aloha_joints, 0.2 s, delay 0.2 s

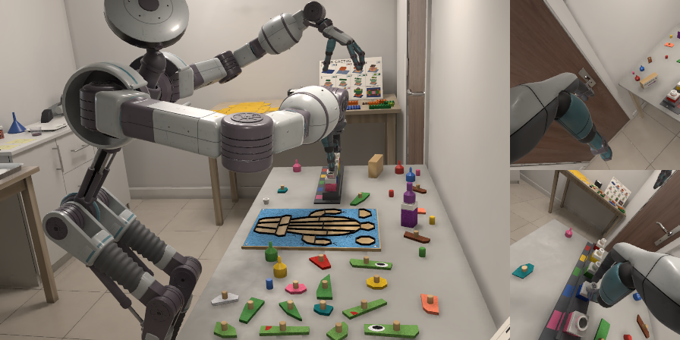R joints 114 28 -85 101 92 -55 -16, 675 129 102, 1 2 -100, 7 100 2, 7, tips 21 39 153, 24 77 155, 9 56 78. L joints 118 81 -58 85 95 -80 -12, 698 636 355, 0 0 -100, -96 30 0, 119, tips 22 14 152, 30 -130 154, 6 -130 154. Torso joints 349. Base. Camera 766 -1417 557, -21 93 -29, 98 20 -8
[2.055, 1.408, -1.016, 1.487, 1.657, -1.400, -0.217, 1.00, 0.022, 0.014, 0.152, 0.030, -0.130, 0.154, 0.006, -0.130, 0.154, 1.992, 0.484, -1.485, 1.765, 1.605, -0.968, -0.282, 0.06, 0.021, 0.039, 0.153, 0.024, 0.077, 0.155, 0.009, 0.056, 0.078, 0.349, 0.000, 0.000, 0.000]

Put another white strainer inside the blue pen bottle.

[2.055, 1.409, -1.016, 1.489, 1.657, -1.401, -0.216, 1.00, 0.022, 0.014, 0.152, 0.030, -0.130, 0.154, 0.006, -0.130, 0.154, 2.004, 0.504, -1.467, 1.803, 1.625, -0.991, -0.284, 0.16, 0.021, 0.031, 0.153, 0.023, 0.085, 0.155, 0.009, 0.055, 0.083, 0.349, 0.000, 0.000, 0.000]
